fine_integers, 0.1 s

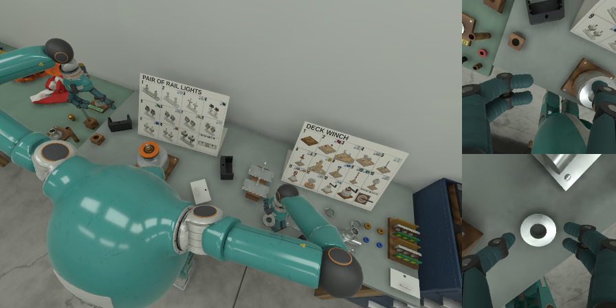R 259 -433 40, 1 0 -100, -70 -71 0, 63, tips 0 -40 146, 12 40 146, -12 39 146. L 312 377 262, 1 0 -100, 42 -91 1, 77, tips 0 79 144, 12 -15 131, -12 -15 130. Base. Camera -119 -320 954, 54 14 -83, 37 -93 9
25850,-43265,3978,-29061,11876,-89,6260,0,-4030,14552,1152,3951,14638,-1152,3931,14630,31200,37670,26241,30616,6826,66,7687,0,7912,14378,1152,-1472,13064,-1152,-1498,13027,0,0,0

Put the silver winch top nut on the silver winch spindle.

25827,-43043,2478,-29056,11875,-106,5861,0,-3730,14552,1152,3751,14638,-1151,3731,14630,31210,37642,26240,30616,6821,63,7683,0,7898,14385,1152,-1482,13057,-1151,-1509,13019,-10,-2,-1
